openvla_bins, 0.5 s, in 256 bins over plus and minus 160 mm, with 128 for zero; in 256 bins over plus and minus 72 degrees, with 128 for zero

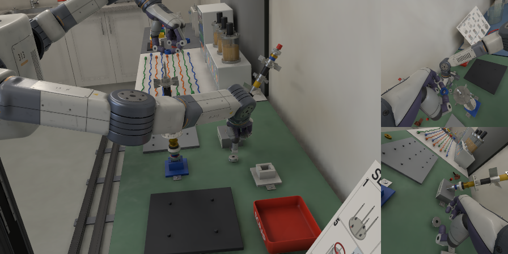R 134 65 1152, 9 90 44, 10 -44 89, 20, tips 17 23 106, 17 71 107, 7 43 74, -10 40 66, -21 39 60. L -58 -196 1034, 2 95 31, -90 -12 43, 8, tips 17 -30 106, 18 -62 108, 7 -44 68, -10 -41 60, -22 -40 55. Camera 612, -9 -90 -43

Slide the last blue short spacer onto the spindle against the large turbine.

128 128 128 128 128 128 52 128 128 128 128 128 128 128 128 128 128 128 128 128 128 128 121 137 116 125 129 126 14 128 128 128 129 129 127 128 128 128 128 128 128 128 128 128
